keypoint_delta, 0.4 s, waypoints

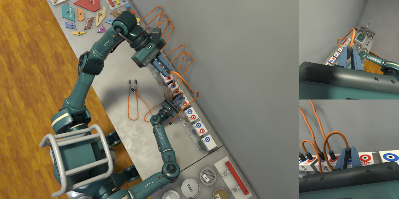R 238 1272 396, 72 0 69, 69 0 -72, 13. L 88 719 317, 68 51 -53, -62 -1 -79, 13. Base. Camera 1429, 4 96 29, 100 -4 0

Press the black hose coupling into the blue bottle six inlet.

R500511500509500491491500509 L500500500508500510492499490
